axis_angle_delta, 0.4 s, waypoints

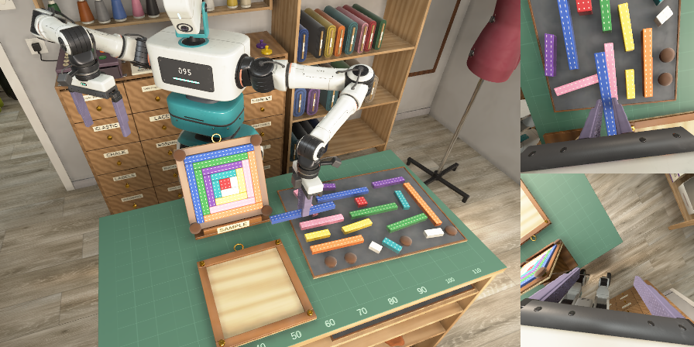R 424 -117 343, 0 0 -100, 0 -100 0, 128. L 295 477 79, 0 0 -100, 78 62 0, 23. Base. Camera 1058 623 939, -69 -27 -68, -36 93 0

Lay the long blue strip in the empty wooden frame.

right position: 0.0 0.0 0.0; rotation: 0.86 0.48 -0.17 0.1
left position: 13.0 -7.8 0.1; rotation: -0.16 -0.37 0.92 1.1; gripper: 0.0
base: 0.0 0.0 0.0
